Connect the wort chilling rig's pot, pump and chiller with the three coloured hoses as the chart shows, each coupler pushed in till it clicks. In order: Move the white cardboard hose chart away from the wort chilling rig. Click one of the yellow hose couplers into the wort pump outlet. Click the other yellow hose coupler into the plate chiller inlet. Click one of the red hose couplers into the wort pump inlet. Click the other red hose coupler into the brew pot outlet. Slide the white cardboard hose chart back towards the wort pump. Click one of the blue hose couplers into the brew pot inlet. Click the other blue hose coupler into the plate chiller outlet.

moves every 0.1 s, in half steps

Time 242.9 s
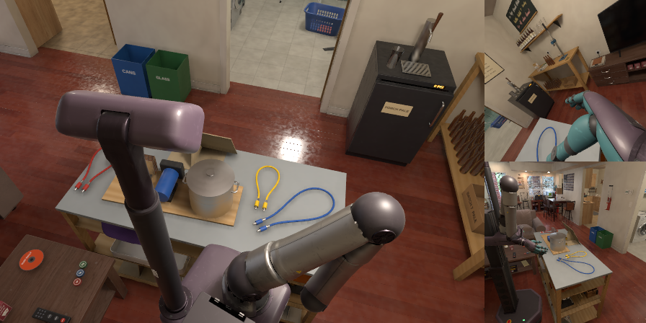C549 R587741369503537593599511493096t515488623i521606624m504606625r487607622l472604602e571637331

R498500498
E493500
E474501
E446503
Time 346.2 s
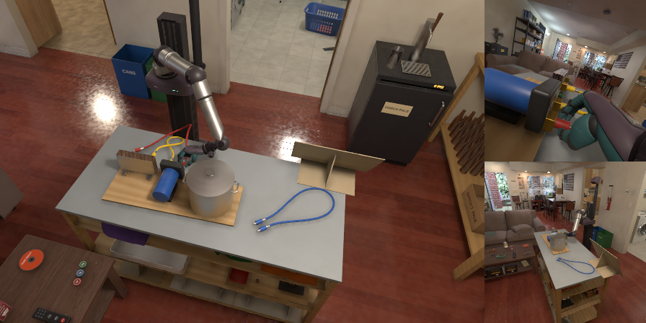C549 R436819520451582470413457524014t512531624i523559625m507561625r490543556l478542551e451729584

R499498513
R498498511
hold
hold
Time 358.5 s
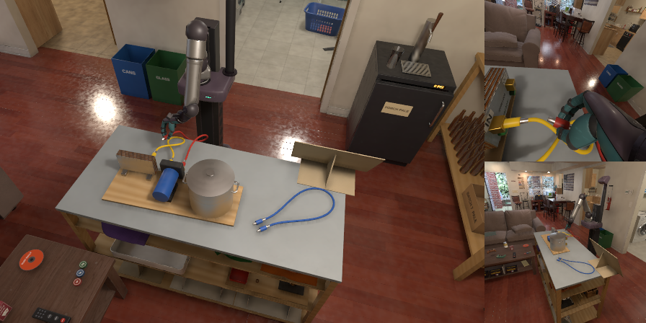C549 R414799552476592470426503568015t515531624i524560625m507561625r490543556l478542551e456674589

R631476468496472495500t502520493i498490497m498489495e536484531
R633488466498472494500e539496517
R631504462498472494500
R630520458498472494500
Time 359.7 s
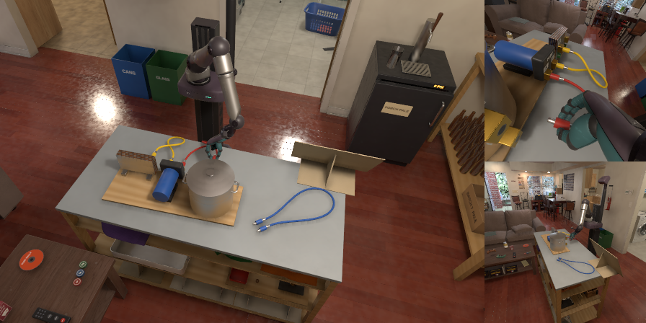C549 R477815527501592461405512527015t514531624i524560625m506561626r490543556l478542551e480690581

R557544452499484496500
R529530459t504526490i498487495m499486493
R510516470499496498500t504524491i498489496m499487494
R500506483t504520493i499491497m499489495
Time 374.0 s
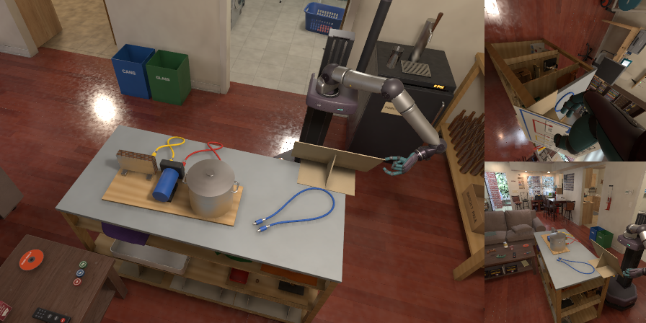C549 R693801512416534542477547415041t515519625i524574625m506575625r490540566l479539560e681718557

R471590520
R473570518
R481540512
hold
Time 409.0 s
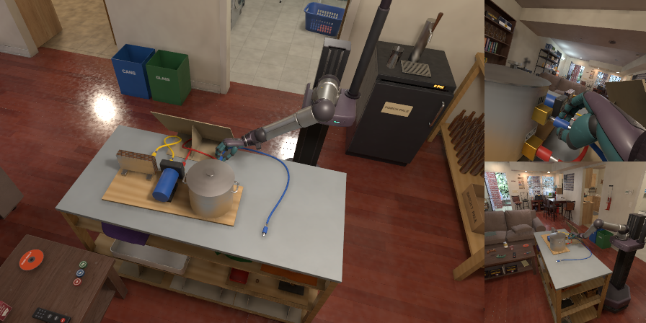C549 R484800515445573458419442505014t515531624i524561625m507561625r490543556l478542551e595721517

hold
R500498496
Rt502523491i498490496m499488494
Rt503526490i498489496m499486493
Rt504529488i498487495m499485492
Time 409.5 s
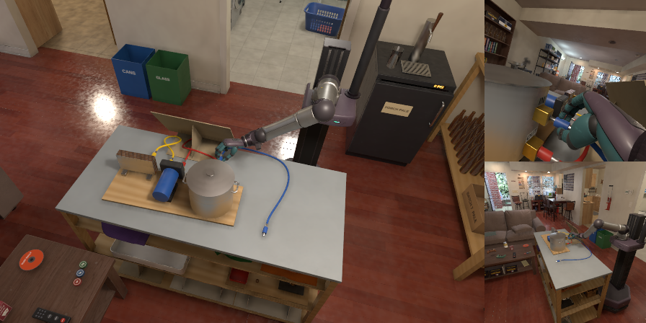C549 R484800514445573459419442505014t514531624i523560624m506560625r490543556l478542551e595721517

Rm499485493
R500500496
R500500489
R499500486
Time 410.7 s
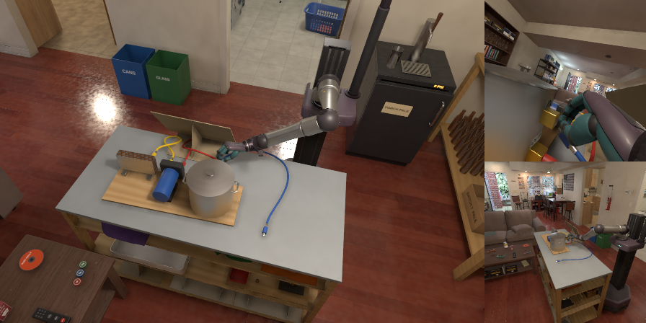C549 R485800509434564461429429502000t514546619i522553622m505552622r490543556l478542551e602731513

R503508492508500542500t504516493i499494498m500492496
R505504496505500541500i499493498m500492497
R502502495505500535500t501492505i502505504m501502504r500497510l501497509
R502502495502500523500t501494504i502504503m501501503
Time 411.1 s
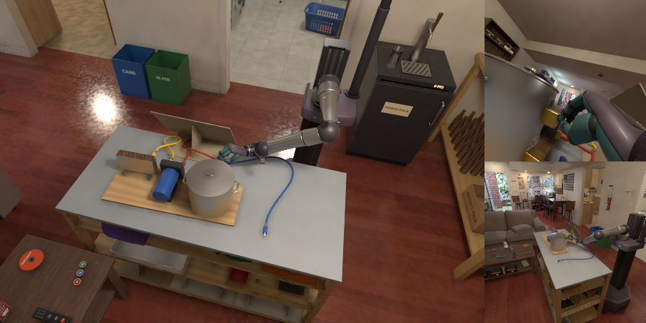C549 R484801510422550463446416499000t514543622i522552623m506552624r490541560l479540555e606746511

R500500496t501496504i502502503m501499502r500498509
Rt500501502i501500502
R500498496501498502500i501500501m500498500
Rt501505498m500497499
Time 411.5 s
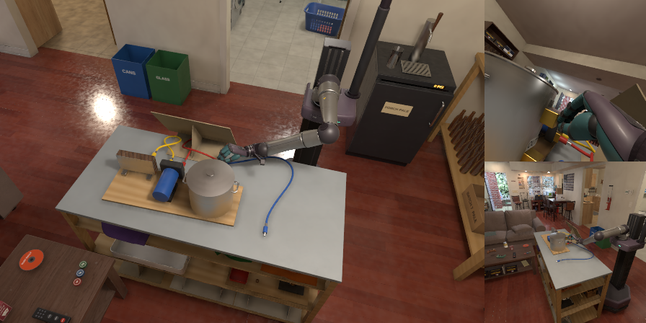C549 R484801510420548464449414499000t514541625i523551625m506552626r490540566l479539560e606749511

Rt501506498i501500500r500500497l500500497
R501498502500500500500m500497499
Rr500500497
Rr500500497l500501498
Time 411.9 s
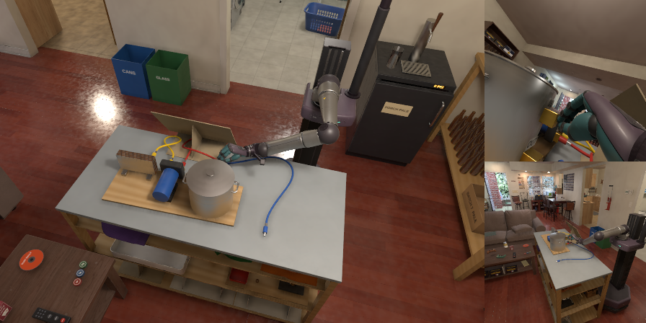C549 R484801510420548464449414499000t515542625i524551625m507551626r490540563l479539557e606749511

Rr500501498
Rr500501498
Rl501500499
R508494505t500502499i500502500m500500499r499500500l501500500
R521486515t500493500i500509501m500508500r500500502l500500502
R539478530t500485500i501515501m501516500l500500503
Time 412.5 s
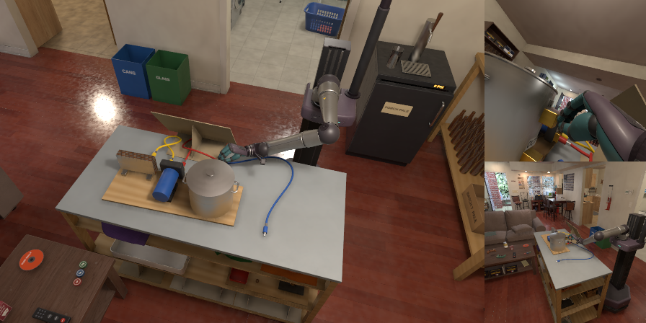C549 R486800510420548464449414499000t515541624i524554625m507553625r490541561l479540556e607748511

R553472544497504499500t500484500i500515500m500516500r500500502
R553478542493510492500r500500502l500500502
R541490533486520486500m499504500r500500502
R528504521481528479500r500500502
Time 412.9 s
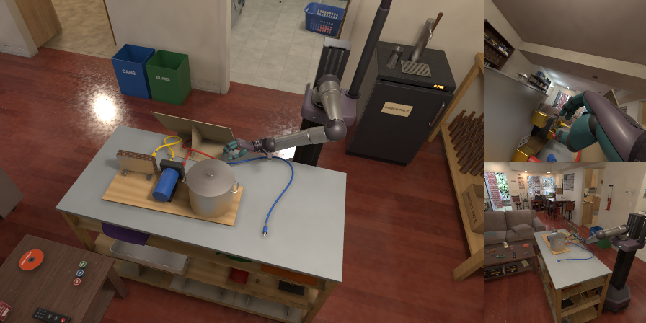C549 R494797517420549466446416505027t515526624i524568625m507568625r490541564l478540559e613742510

R518514514478532476500l501499501
R513516512477532475500r500499501
R509516512477532475500e507448506
R509516512477532475500e503450507
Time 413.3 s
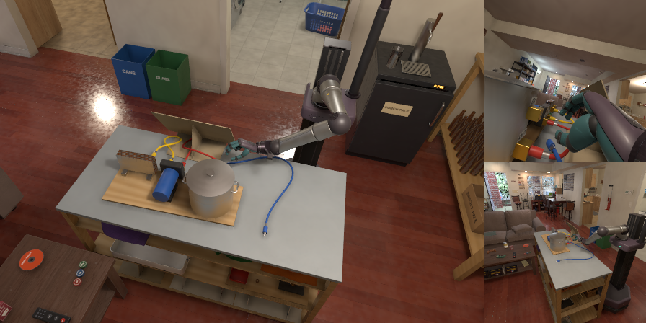C549 R496799519422556474438426526028t515525624i524569625m506568625r490540566l479539560e615732511

R509516512477532475500e497446510
R509518512477532475500
R509518512477532475500
R509518512477534475500
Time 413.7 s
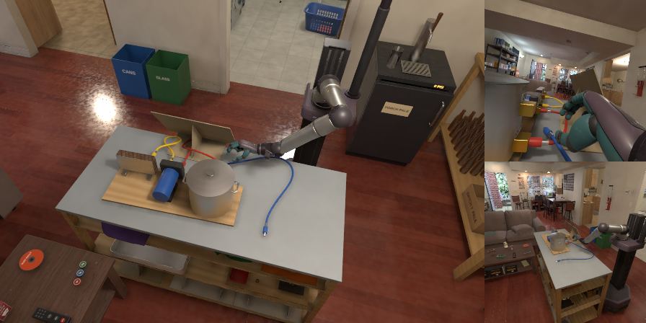C549 R498803521426564480435440547028t515525624i524569625m506568625r490540566l479539560e613723513

R509516512477534475500
R508516510477532475500
R507516512477532475500
R507516512477532475500
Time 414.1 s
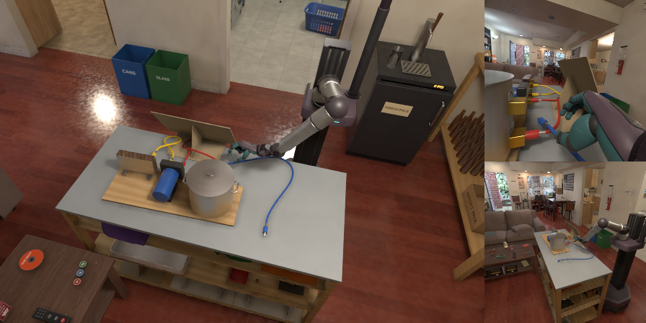C549 R500806523432572484439457566028t515525624i524569625m506568625r490540566l479539560e607714517

R507516512477532475500
R507516512477532475500
R507516512477532475500
R507516512478532476500
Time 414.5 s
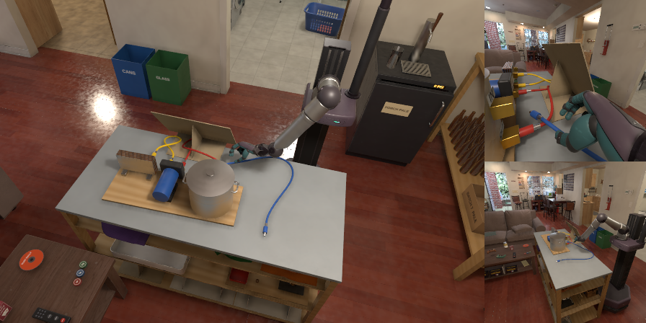C549 R501809525440579486448475582028t515525624i524569625m506568625r490540566l479539560e597705523

R507514512479530478500
R506512510482524481500
R505510509485520484500
R505506507489512489500
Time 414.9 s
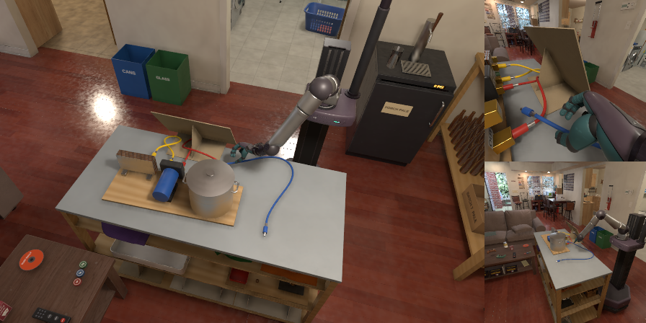C549 R502812526447584486459490591028t515525624i524569625m506568625r490540566l479539560e589701529

hold
R501500502
hold
hold
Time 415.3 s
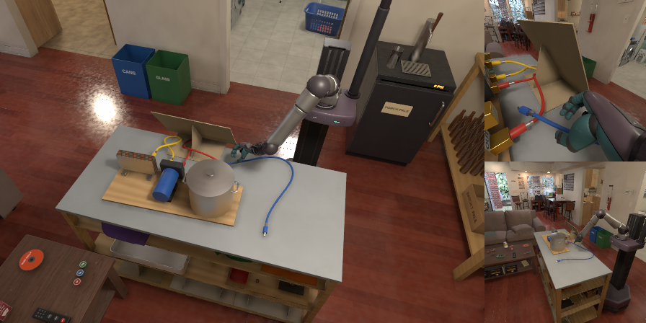C549 R503812526449585485461493592028t515525624i524569625m506568625r490540566l479539560e588700530

R487516505502502499500
R476532505
R472544506
R479546506
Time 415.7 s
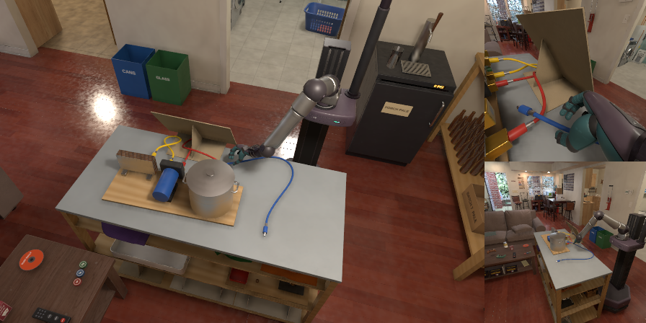C549 R499818527449585486462493592028t515525624i524569625m506568625r490540566l479539560e584704529

R487540505
R494530502e495530487
R499518503e498520490
Re500508496
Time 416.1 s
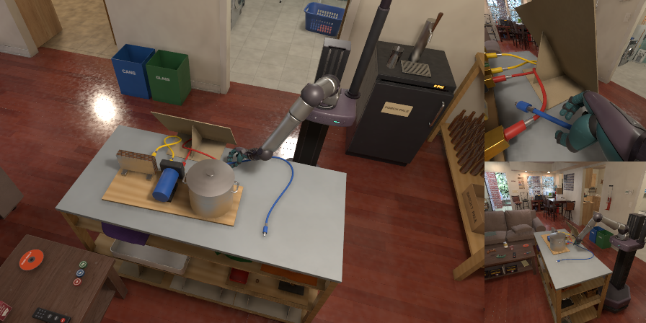C549 R498823527449585486462493592028t515525624i524569625m506568625r490540566l479539560e583709527

hold
hold
hold
Rt500505500i500497500m500495500
hold
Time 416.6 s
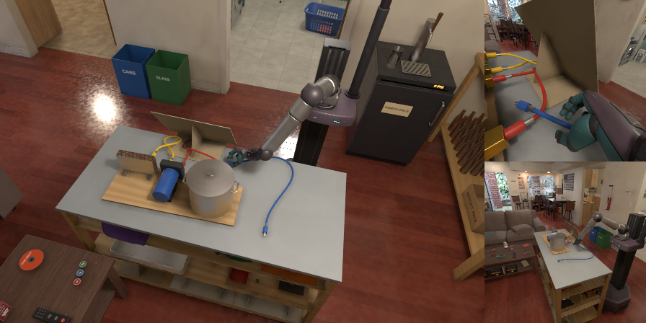C549 R498823527449585486462493592025t515527624i524567625m506566625r490540566l479539560e582709527

Ri500497500m500495500
Rt500504500i500496500m500495500
Rt500504500m500495500
Ri500496500m500495500
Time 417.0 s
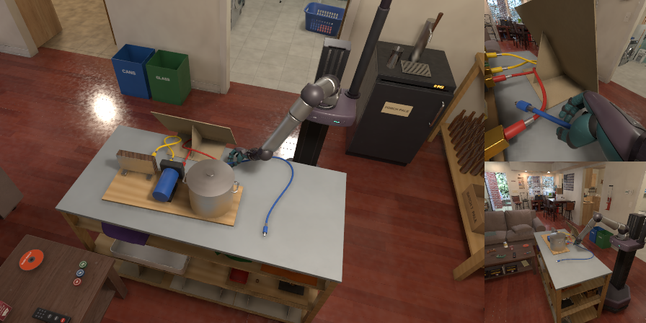C549 R498823527449585486462493592014t515532624i524563625m506560625r490540566l479539560e582709527

Rt500504500i500496500m500495500
Rt500504500i500496500m500495500
Rt500504500i500496500m500495500
Rt500504500i500496500m500495500
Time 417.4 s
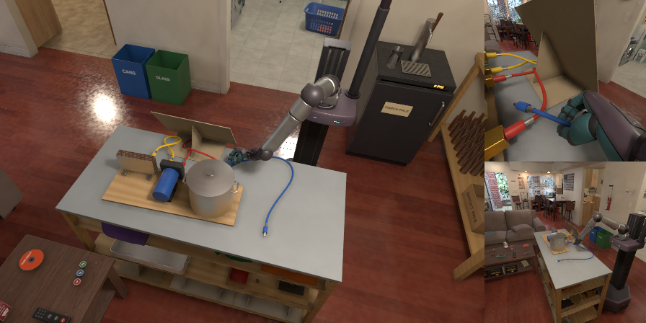C549 R498823527449585486462493592004t515537624i524558625m506554626r490540566l479539560e582709527

Rt500504500i500496500m500495500
Rt500505500i500496500m500494500
Rt500506500i500495500m500494499
Rt500502499i500494499
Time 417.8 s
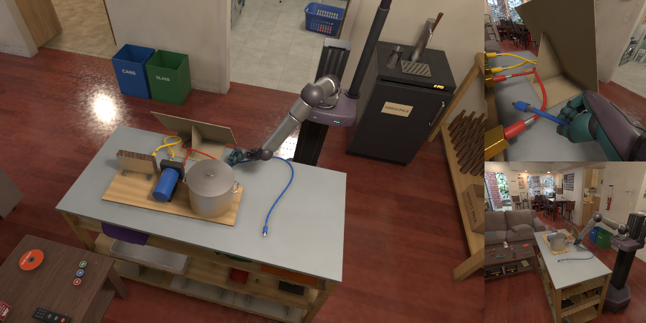C549 R498823527449585486462493592003t515536626i525557626m507552627r490540566l479539560e583709527

Ri499492499m500496498
Rt500510497i499495498m499494497
Rt501520494i498493497m499491495r500500498l500500498
Rt502529490i497490495m498488493r500500497l500500497
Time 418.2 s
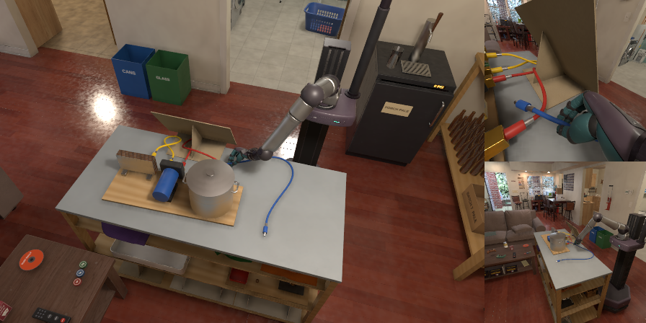C549 R498823527449585486462493592001t516537625i525555626m507550627r490540565l479539559e582709527

Rt502529489i496487495m498486492l501500497
Rr500500497l501501497
Rr500500497
Rl500500498
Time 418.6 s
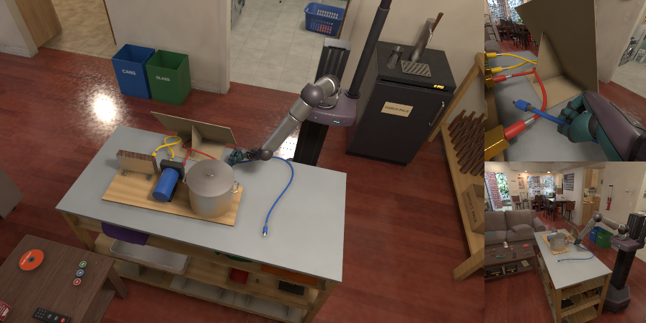C549 R498823527449585486462493592000t515538625i523556626m505549626r490540561l479540555e582709527

Ri498486494r500500497l500500498
Rl500500498
Rr500501497l500501498
Rl500501498
hold
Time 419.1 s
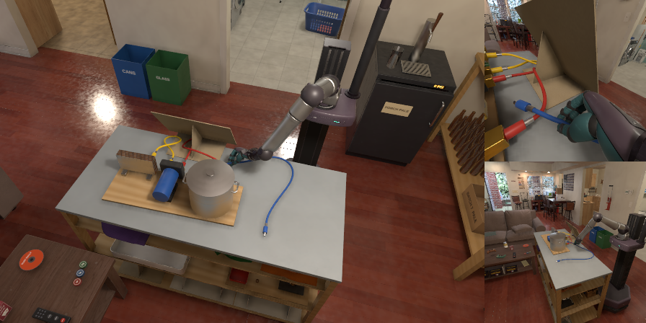C549 R498823527449585486462493592000t516539625i524556626m505549626r490541557l479541552e583709527

Rr500501499l500501499
Rl500501499
Rr499501499
Rr499501499
hold
Rr500501499
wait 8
R503482503
R505464502
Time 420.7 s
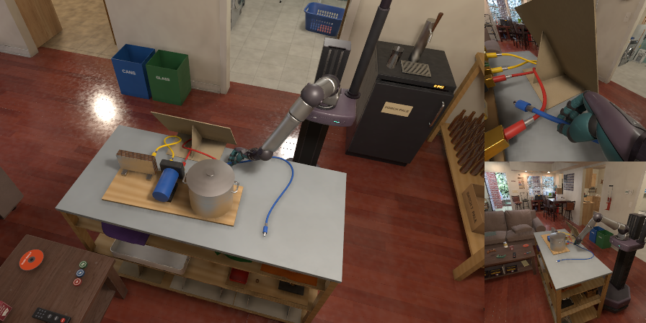C549 R498822527449585486462493592000t516539625i524556626m505549626r490543556l478542551e583709527

R513444501499500498500
R525436497
R548448486501498497500e535450512
R572466474502498495500e546464502
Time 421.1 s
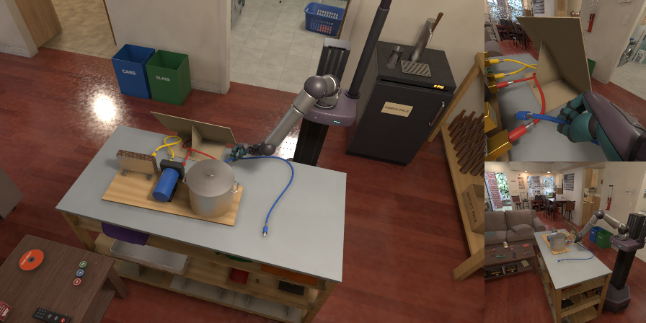C549 R502813527450585486462493592000t516539625i524556626m505549626r490543556l478542551e586700531

R589488463504498494500
R597498458503498492500
R599504457503496492500
R599504457503496492500
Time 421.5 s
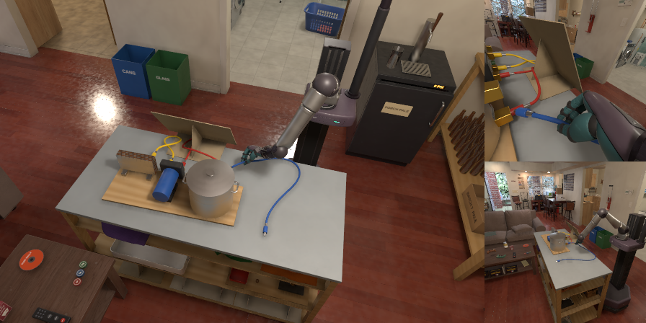C549 R517812520453587487460493591000t516539625i524556626m505549626r490543556l478542551e594696530

R599506457
R601506456503498492500
R601508456503498492500e542498488
R601506456503498492500
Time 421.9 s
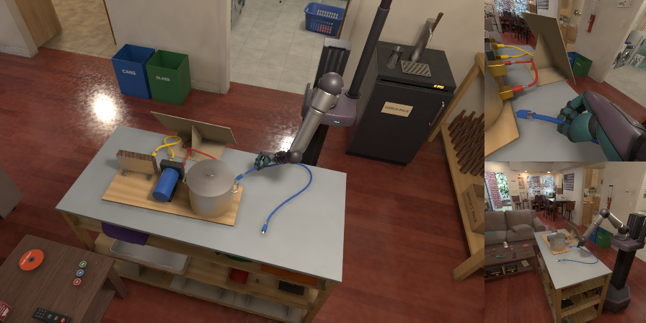C549 R534813512457590488458493591000t516539625i524556626m505549626r490543556l478542551e600695528

R601508456503496492500
R599508457503496492500
R594512459502496493500
R588520462502498493500
